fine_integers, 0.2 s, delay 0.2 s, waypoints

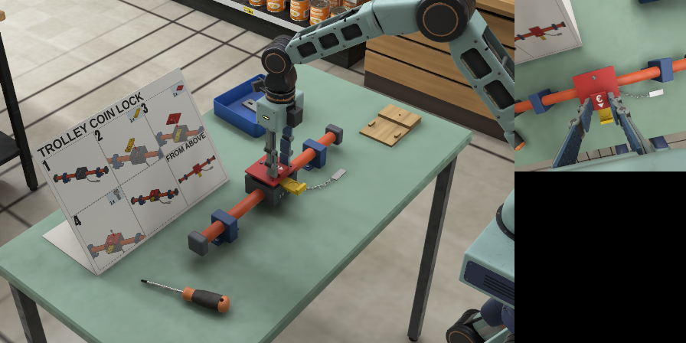R 571 143 972, 0 1 -100, 1 -100 -1, 35. Base. Camera -248 1197 2025, 50 -60 -63, -77 -64 -1
57083,14344,97206,-31343,-83,-53,3505,0,0,0

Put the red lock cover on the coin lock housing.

57085,14339,96701,-31401,35,-68,2926,-35,-11,2
